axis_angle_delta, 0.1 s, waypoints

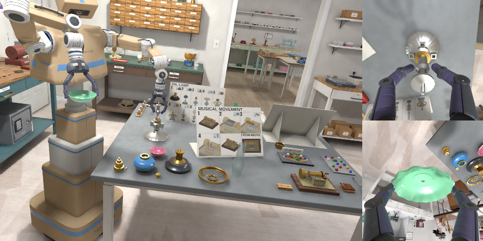R 425 -348 390, 38 -19 -90, 45 90 -1, 113, tips 0 -64 147, 0 65 147. L 484 210 179, 0 0 -100, -97 -25 0, 36, tips 0 27 146, 0 -25 147. Base. Camera 1321 -1200 766, -40 84 -36, 88 46 10

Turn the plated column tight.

right position: 0.0 0.0 0.0; rotation: -0.83 -0.56 0.00 0.2; gripper: 9.9; thumb: 0.0 1.1 0.2; index: 0.0 -1.4 0.2
left position: 0.0 0.1 0.0; rotation: 0.08 -0.34 -0.94 0.5; gripper: 3.2; thumb: 0.0 -0.3 0.0; index: 0.0 0.4 0.0
base: 0.0 0.1 0.0
